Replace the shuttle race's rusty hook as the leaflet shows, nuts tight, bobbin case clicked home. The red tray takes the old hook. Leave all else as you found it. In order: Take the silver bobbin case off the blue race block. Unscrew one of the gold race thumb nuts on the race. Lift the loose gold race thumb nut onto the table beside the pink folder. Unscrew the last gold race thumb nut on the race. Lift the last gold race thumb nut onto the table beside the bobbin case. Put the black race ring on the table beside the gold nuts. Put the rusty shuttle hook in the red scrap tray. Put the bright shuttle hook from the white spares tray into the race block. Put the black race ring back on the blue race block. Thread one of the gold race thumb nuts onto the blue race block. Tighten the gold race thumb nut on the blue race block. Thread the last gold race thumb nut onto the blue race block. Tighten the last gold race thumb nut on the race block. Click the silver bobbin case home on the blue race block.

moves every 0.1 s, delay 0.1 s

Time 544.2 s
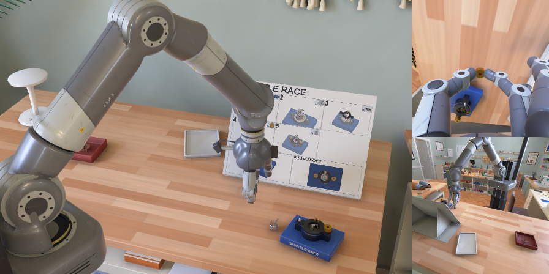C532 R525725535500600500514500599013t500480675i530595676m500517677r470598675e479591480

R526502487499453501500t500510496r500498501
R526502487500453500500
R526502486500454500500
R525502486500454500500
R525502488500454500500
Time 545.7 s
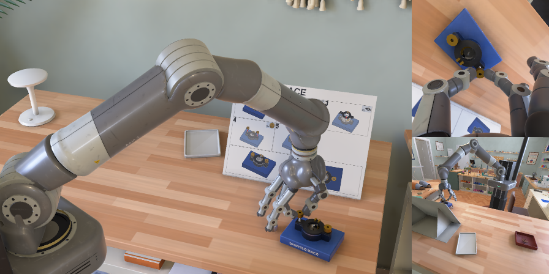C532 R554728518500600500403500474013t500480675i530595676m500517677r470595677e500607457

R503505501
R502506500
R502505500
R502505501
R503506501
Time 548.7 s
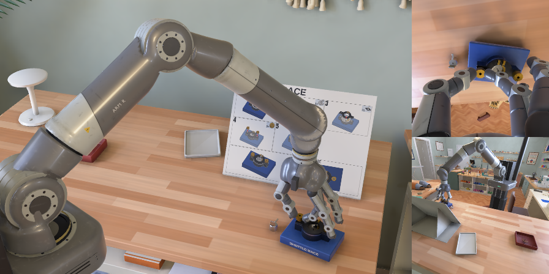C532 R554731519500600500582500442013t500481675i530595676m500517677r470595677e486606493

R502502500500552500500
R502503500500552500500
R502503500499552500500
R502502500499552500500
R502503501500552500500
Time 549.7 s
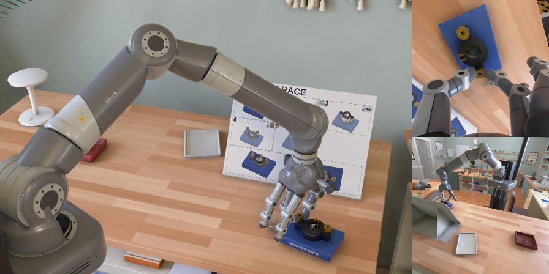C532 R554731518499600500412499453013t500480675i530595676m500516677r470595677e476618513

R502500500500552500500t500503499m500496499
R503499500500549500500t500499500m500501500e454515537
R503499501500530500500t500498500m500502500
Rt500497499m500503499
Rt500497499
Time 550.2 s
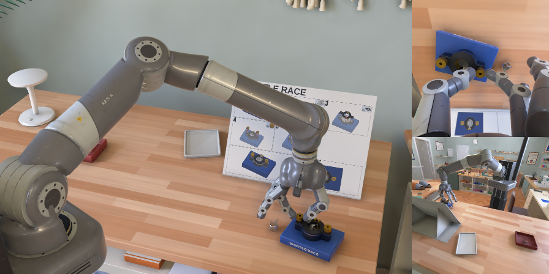C532 R554730519500600500407500537017t500478676i530595676m500519678r470595677e472628521

Rt500498500i500504498m500503500r500504498
Rt500498501i500515492m500503501r500516491
Ri500517491r500518489
R502502500499488500500i500516490r500518489
R502502500499466500500t500499500i500514490m500501500r500515489
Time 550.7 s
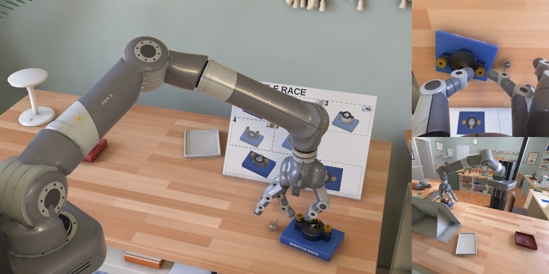C532 R554730519500600500407500538024t500475676i530607670m500522678r470607670e472628521

R502503500500452501500i500512491r500511492
R503503500500448501500
R503502501500447500500i500505496r500505496
R502501501500447500500
R502502501500448500500
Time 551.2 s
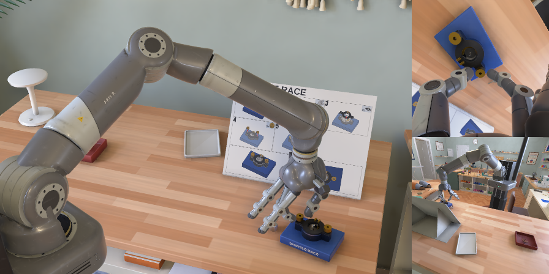C532 R554730518500600500411500455026t500474676i530623658m500523678r470623658e475619515

R503502501500448501500r500501499
R503502501500448501500
R503502501500448500500
R502502501500447500500
R502502500500447500500
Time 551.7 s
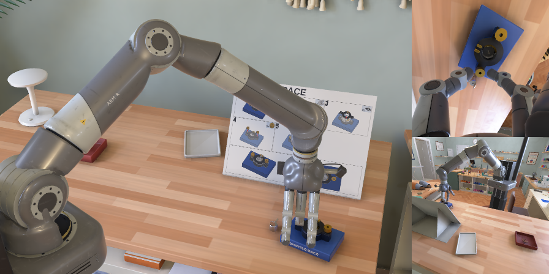C532 R554730518500600500491500400026t500474676i530624657m500523678r470623658e480611505

R503501500500448500500
R502501500500448501500
R502502501500448501500
R503502501500448500500
R503501501500448500500
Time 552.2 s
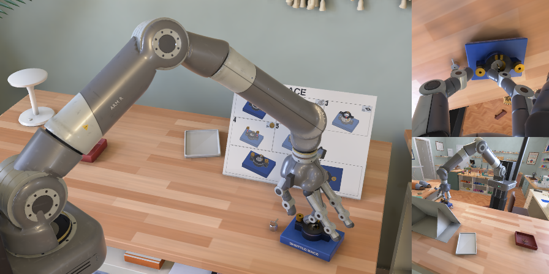C532 R554730518500600500581500441026t500474676i530624657m500523678r470623658e484606494

R502502500500448501500
R502502500500448501500
R503502501500448500500
R503502501500448500500
R502502500499447501500
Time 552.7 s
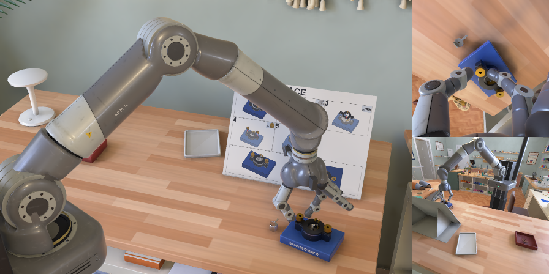C532 R554730519500600500593500537026t500474676i530624657m500523678r470623658e489604484

R502502500499447501500
R502502501500448501500
R502502501500448501500
R503502501500448500500
R503503501500448500500
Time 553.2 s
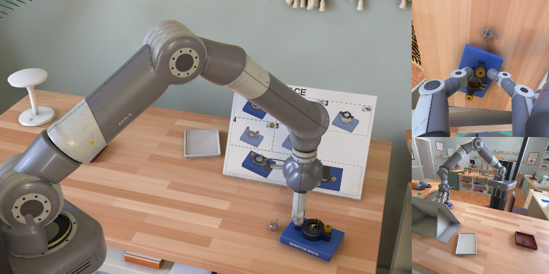C532 R554730518500600500516500599026t500474676i530624657m500523678r470623658e493604475

R502504500500448501500
R502503500500448501500
R503501501500448500500
R503501501500448500500
R502504501500448501500
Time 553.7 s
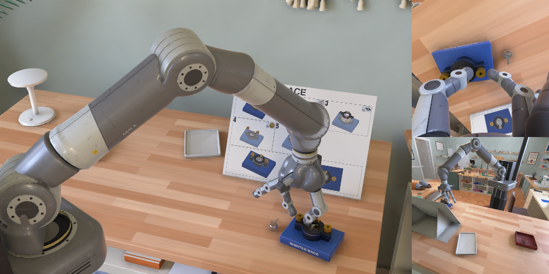C532 R554730518500600500425500566026t500474676i530624657m500523678r470623658e497605466

R503505501500448501500t500505500m500495500
R503504501500448500500
R502502501500460500500t500505500m500495500
R502502501500481501500t500501500m500499500
Rt500505498i500497502m500492497r500499500
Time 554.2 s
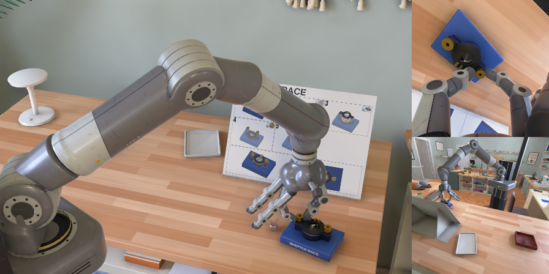C532 R554731518500600500403500478018t500478676i530624657m500519678r470623658e501608459

Rt500510496i500493506m500484493r500496503
R502501501t500513495i500492506m500480491r500493506
Ri500492506r500493505
R503500501500500500500t500513495i500492506m500481492r500495504
R502499502t500513495i500492505r500495503
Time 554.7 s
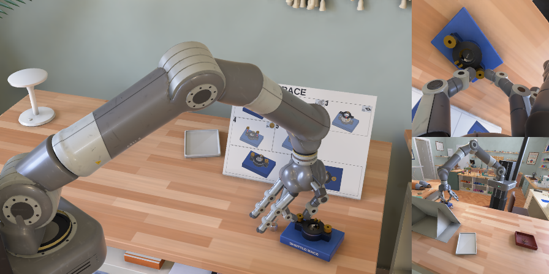C532 R554732518500600500403500474014t500480675i530616664m500517677r470614666e501609458

Ri500492505r500494504
Ri500492505
Ri500492505r500494503
Ri500492505
R503500502500504500500i500492504r500496502
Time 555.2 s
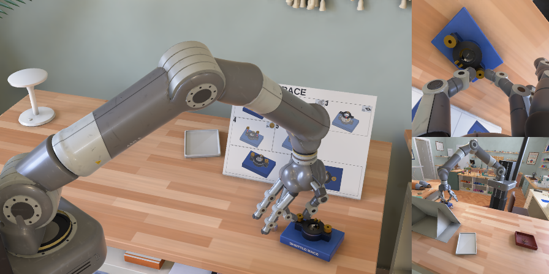C532 R554731518500600500403500474014t500480675i530604672m500517677r470606671e501609458

R502500502500523500500r500494503
R502499502500542500500
R502500501500551500500i500498501m500480492e476476538
R503500501499553500500r500497501
R503500501499553500500
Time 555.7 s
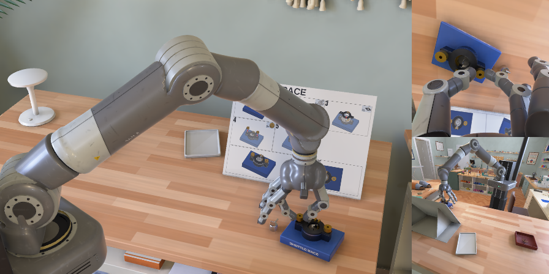C532 R554732518500600500404500528014t500480675i530596676m500517677r470598675e499606463

R503500501500553500500r500497501
R503500501500552500500
R503500501500552500500t500512495m500481492
R503500501500553500500
R503500500499553501500m500483493
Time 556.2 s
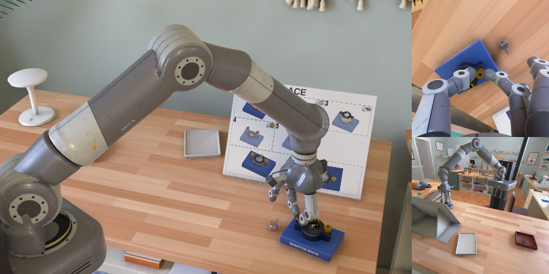C532 R554731519500600500474500596014t500480675i530595676m500517677r470595676e495604472

R503500500499552501500
R503500500499552500500
R502500500500552500500
R502500500500552500500t500511496
R503500500499553500500
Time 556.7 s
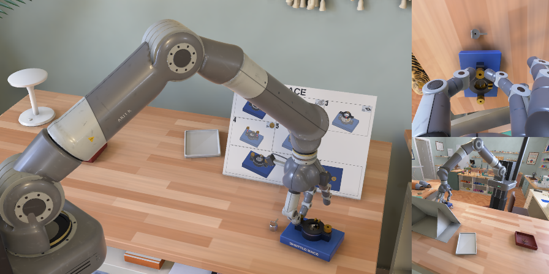C532 R554731519500600500568500573014t500480675i530595676m500517678r470595676e491604481

R502500500499553500500
R502500500499552500500
R502500500500552501500
R502500500500552500500
R502501500499552500500m500484493
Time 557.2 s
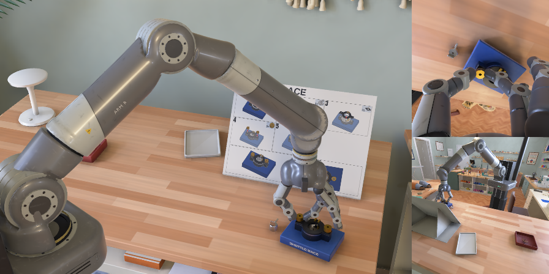C532 R554731519500600500598500480014t500480675i530595676m500517678r470595676e487606491

R501500500499552500500
R502500501500552500500
R501501501500553500500
R501500501500553500500
R502500501499552500500
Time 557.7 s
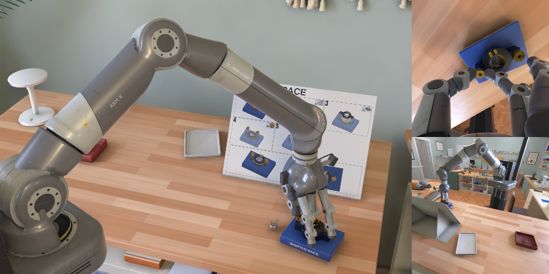C532 R554731519500600500534500406014t500480675i530595676m500517678r470594676e482609501

R502501501499552501500
R502501501500552500500
R502500501500552500500t500510496m500484494
R501500501499552500500
R502501501499552500500
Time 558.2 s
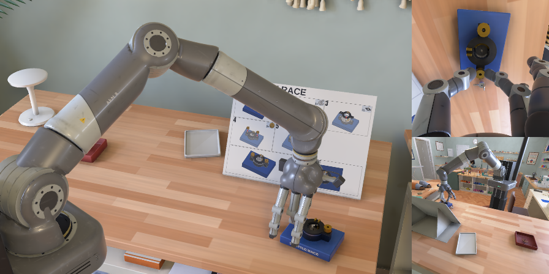C532 R554731518500600500438500422014t500480675i530595676m500517678r470594676e477616511

R502500501500553500500
R502500501500552500500t500507497m500488495
R502499501499552500500t500502499m500496498
R502497501499549500500t500499500m500501500
R502497501500530500500t500498500m500502500
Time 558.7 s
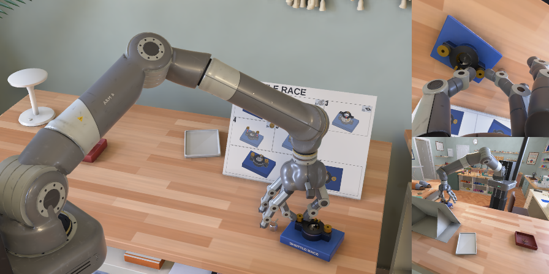C532 R554731518500600500401500512015t500479675i530595676m500518678r470594676e473626520

R502500500500510500500t500497500m500503500
Rt500496500m500504500
Rt500497500i500512494m500504500r500513494
Ri500517491r500520489
Ri500520487r500519489
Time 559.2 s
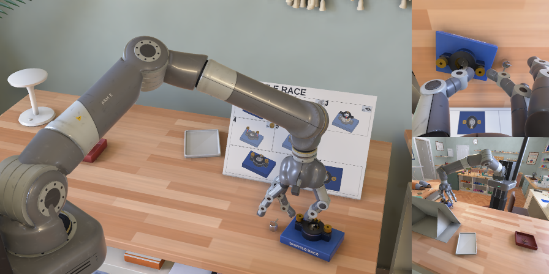C532 R554730519500600500408500538023t500476676i530598675m500522678r470597675e471628522

R503503500i500515490r500514490
R503504499i500513490r500511491
Rr500508493
R502503500i500504496
Ri500503497
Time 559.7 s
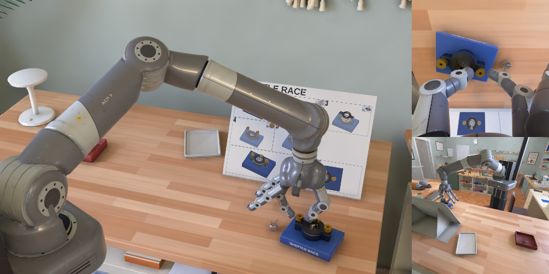C532 R554730518500600500407500538025t500475676i530622660m500523678r470622659e472628521

Ri500504497r500502499
R503502501500490501500i500505496
R503502501500468501500i500503497
R503502500500452500500
R502501500500448500500r500501499
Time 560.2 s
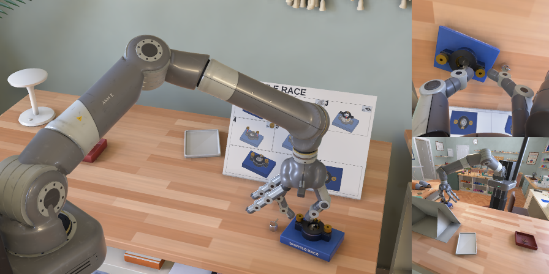C532 R554730518500600500401500516025t500475676i530625657m500523678r470624658e473626520

R502501501500448500500
R502502502500447500500i500503497
R502502501500447500500
R503502500500448501500
R503502500499448501500i500504496
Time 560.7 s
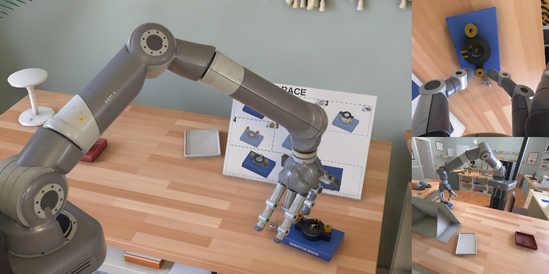C532 R554730518500600500434500424025t500475676i530622659m500523678r470623658e477616511

R503502501500448500500
R502502502500447500500
R502501500500448500500
R502501501500448501500
R502502501500448501500
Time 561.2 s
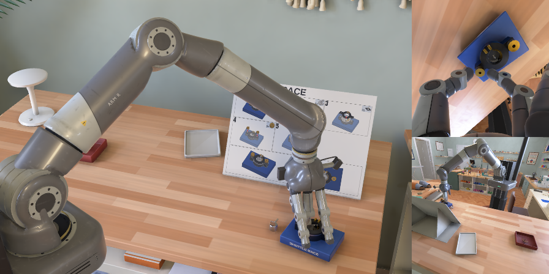C532 R554730518500600500530500405025t500475676i530622659m500523678r470623658e481609501

R503502501500448500500
R503502500500448500500
R503501500500448501500
R502502500500448501500
R502502500500447501500
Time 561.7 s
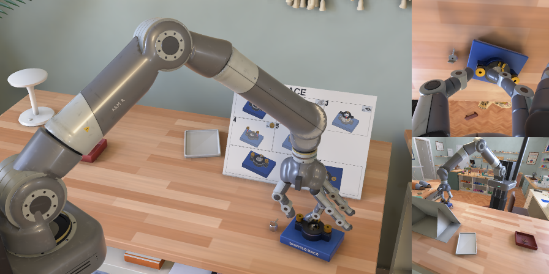C532 R554730518500600500597500475025t500475676i530622659m500523678r470623658e486605491

R502502501500448501500
R503502501500448500500
R503502501500448500500
R502501500500448501500
R502502500500448501500
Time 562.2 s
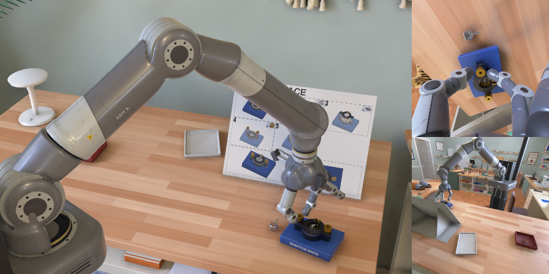C532 R554730518500600500572500570025t500475676i530622659m500523678r470623658e491603481

R503502501500448500500
R503502501500448500500
R502503501500447501500
R502504500499447501500
R503503501500448500500
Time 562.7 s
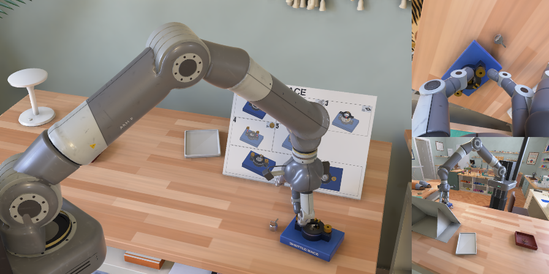C532 R554730518500600500478500597025t500475676i530622659m500523678r470623658e495604471

R503501501500448500500
R502501500500448500500
R502504501500448501500
R503506501500448501500t500504500i500503498m500495500
R503504501500448500500
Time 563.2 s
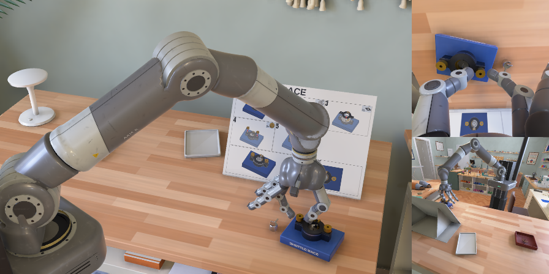C532 R554731518500600500405500532025t500475676i530622659m500523678r470623658e499606463

R502502501500458500500t500504500m500495500
R502501501500479501500t500501500m500499500
Rt500504498i500499501m500492497r500500499
Rt500509497i500493506m500485494r500496503
R502501501500501500500t500509497r500492506
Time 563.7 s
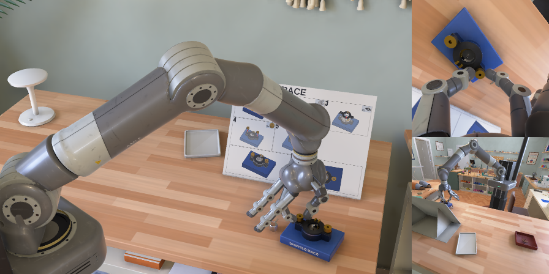C532 R554731518500600500404500473017t500478676i530624657m500519678r470623659e501609458

Rt500509497i500492506m500485494r500493506
Rt500510497i500492506r500495503
Ri500492506m500485494r500498502
Ri500492505r500497502
R502500503t500510496i500492505m500484493r500493504
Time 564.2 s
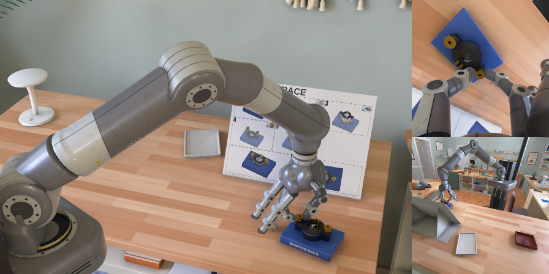C532 R554732518500600500403500474014t500479675i530612667m500517677r470610669e501608458

Rt500511496i500492505m500483493r500494503
Rt500512495i500492505m500481492r500496502
Rt500513495i500492504m500480492r500495502
Ri500495502r500494503
R502500502500501500500i500497501r500494503
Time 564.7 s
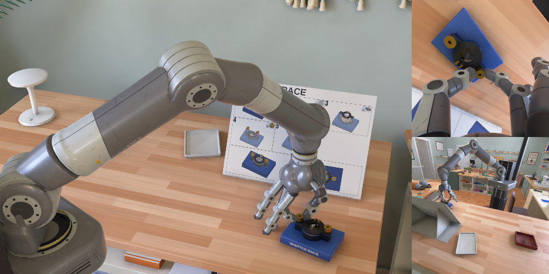C532 R554731518500600500403500474014t500480675i530600674m500517677r470602673e501608458

R502500503500518500500i500497501r500495502
R502500503500540500500
R503500502500551500500
R503500502500553500500t500512495m500482492e475478539
R503500502500553500500
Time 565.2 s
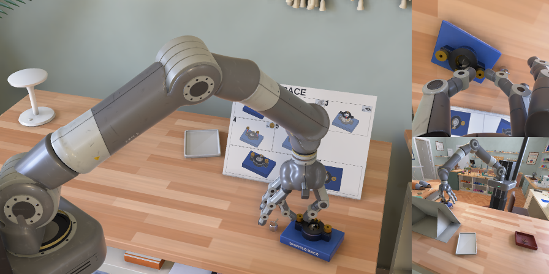C532 R554731518500600500403500524014t500480675i530595676m500517678r470595676e499607462

R503500502500553500500
R503500501500553500500
R504500501499553500500
R504500501499553500500
R504500501500553500500
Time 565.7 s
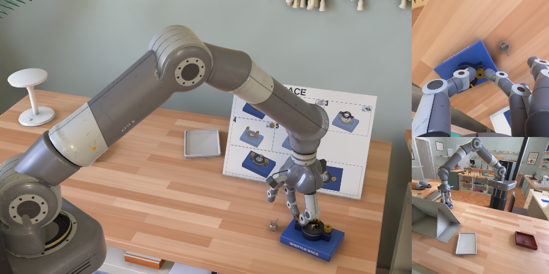C532 R553732519500600500470500595014t500480675i530595676m500517678r470595676e495605471

R503500500500553500500
R503500500500552500500
R503500500499552500500
R503500500499552500500
R503500500500552500500
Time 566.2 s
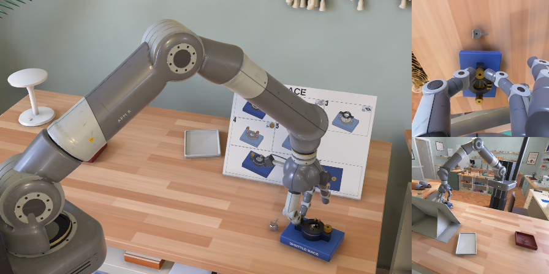C532 R554731519500600500565500576014t500480675i530595676m500517678r470595676e491604481

R502500499500552500500
R502500499499553501500
R502500500499553501500
R502501500500552500500
R501500499500552500500
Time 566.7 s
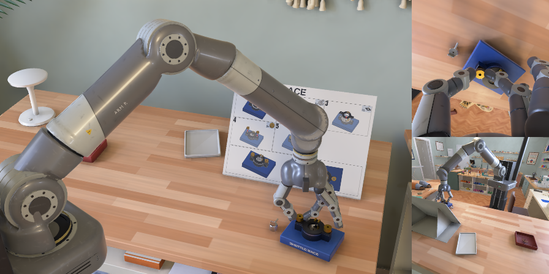C532 R554731519500600500599500483014t500480675i530595676m500517678r470595676e487606490

R501500500499552500500
R501501500499552501500
R501501501500553500500
R501501501499552500500
R501500501499552501500
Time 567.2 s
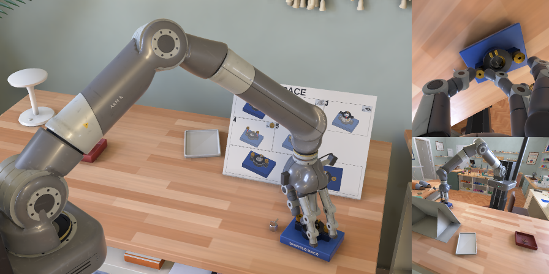C532 R554731519500600500537500407014t500480675i530595676m500517678r470595676e482609500

R501501501500552500500
R501501501500552500500
R501500502499552500500
R502501502499552500500m500481492
R502501502500553500500
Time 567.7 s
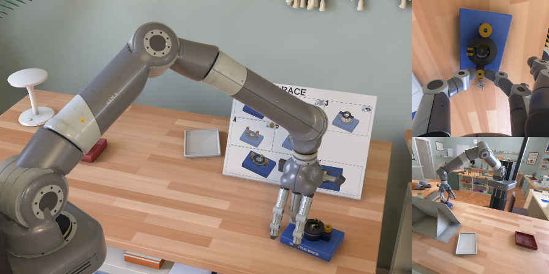C532 R554731518500600500441500419013t500480675i530595676m500517677r470595676e477616511

R502501501500552500500
R502501501500552500500t500510496m500483493
R502499501499552500500t500504499m500493498
R503497501499551501500t500499500m500501500
R503498501500534500500t500498500m500502500
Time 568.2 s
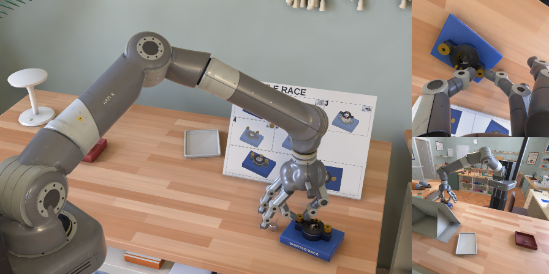C532 R554731518500600500400500508014t500480675i530595676m500517678r470595676e473625519

R502501500500512500500t500497500m500503500
Rt500497500m500503500
Rt500497500i500511494m500504500r500511494
Ri500517491r500517491
Rt500498500i500517490m500503500r500517490
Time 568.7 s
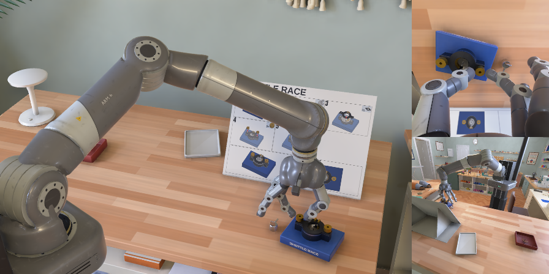C532 R554730519500600500407500538021t500477675i530597675m500521678r470597675e471628521

R503503500i500515490r500515490
R503504500i500513490r500513491
Ri500510492r500510493
Ri500506495r500506495
R502502500
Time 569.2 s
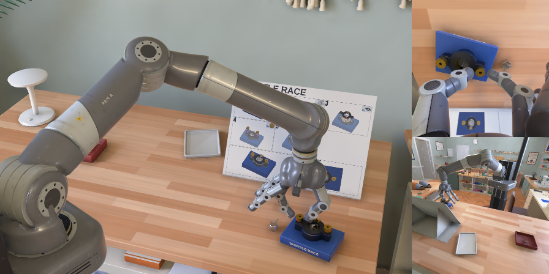C532 R554730519500600500407500537025t500475675i530621660m500524678r470622659e472628521

Rr500502498
R503502500500492500500r500504496
R503502501500471500500r500504496
R502502501500454501500
R502501500499448501500r500504496
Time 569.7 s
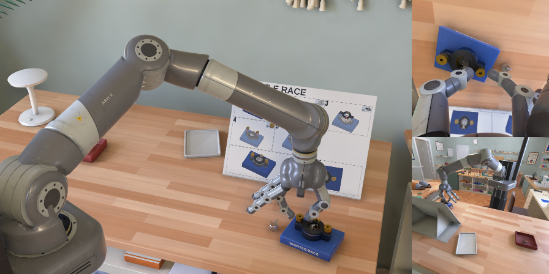C532 R554730518500600500402500518025t500475675i530624657m500524678r470622659e472626520

R503502501500448500500r500503497
R502502502500448500500
R502502500500447500500
R503502500500447500500
R503502501500448501500
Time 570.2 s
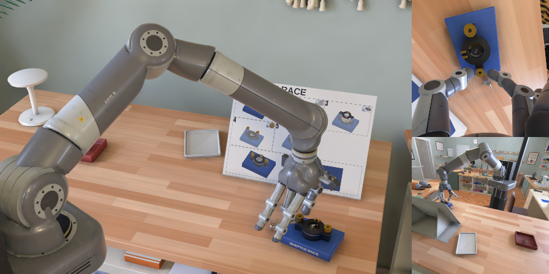C532 R554730518500600500433500426025t500475675i530624657m500524678r470621660e477616511

R502501501500448501500r500503497
R502501501500448500500
R502502501500448500500
R503502501500448500500r500503497
R503502500500448501500
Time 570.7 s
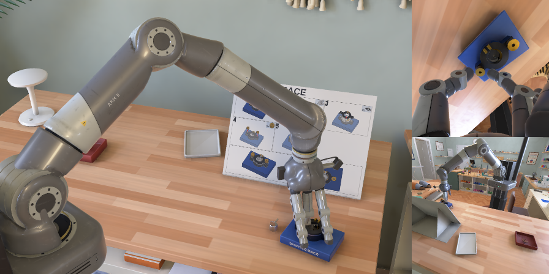C532 R554730518500600500528500404025t500475675i530624657m500524678r470620661e481609501

R502501500500448501500r500503497
R502502500500447500500r500503497
R503502501500447500500r500503497
R503502501500448501500r500503497
R503502500500448501500r500503497
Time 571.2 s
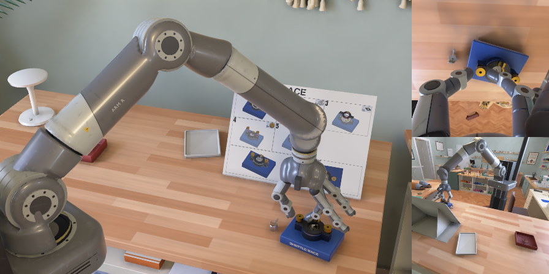C532 R554730518500600500597500474025t500475675i530624657m500524678r470617663e486605491

R503501500500448500500
R502501501500448500500r500505496
R502502501500448501500r500506495
R502503500499448501500
R503502500500448500500r500505496
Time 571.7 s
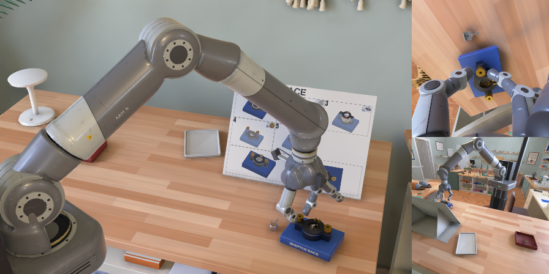C532 R554730519500600500573500568025t500475675i530624657m500524678r470618663e491604481

R502502501500448500500r500505496
R502502500500448501500r500505496
R502503501500448501500r500503497
R503503501500447500500
R502503501500447500500
